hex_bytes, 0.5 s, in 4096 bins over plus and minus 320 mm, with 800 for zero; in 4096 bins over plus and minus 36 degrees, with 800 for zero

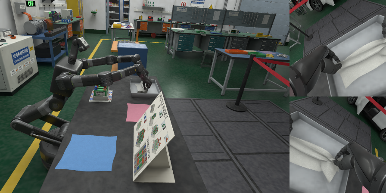R 59 653 1510, -12 98 16, 99 11 12, 0, tips 16 41 124, 17 56 125, 6 45 63, -11 43 55, -22 42 51. L 36 652 1708, -9 98 -18, -99 -11 -10, 0, tips 16 -40 123, 17 -55 124, 6 -45 63, -10 -43 56, -22 -42 51. Base. Camera 1513, 3 44 90, 100 -8 0

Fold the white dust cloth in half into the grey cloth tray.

7EB8A98738917FD7FAFFF8008008008008008008008008008008008008008008007EA755872779801801FFF800800800800800800800800800800800800800800800800800800
